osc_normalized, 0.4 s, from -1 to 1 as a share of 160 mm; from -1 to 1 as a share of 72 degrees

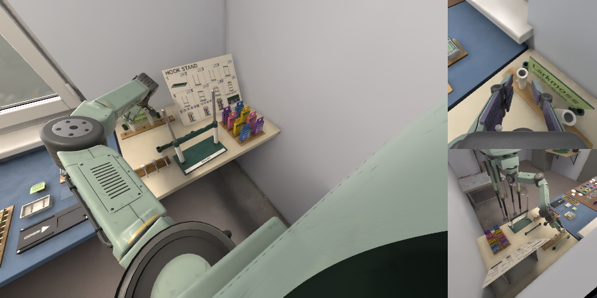R 978 13 109, 47 48 -75, 71 -70 0, 36. Base. Camera 220 -42 591, 53 -35 -77, -56 -83 0

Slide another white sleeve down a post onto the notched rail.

[0.035, 0.035, -0.050, 0.000, 0.000, 0.000, 0.40, 0.000, 0.000, 0.000]
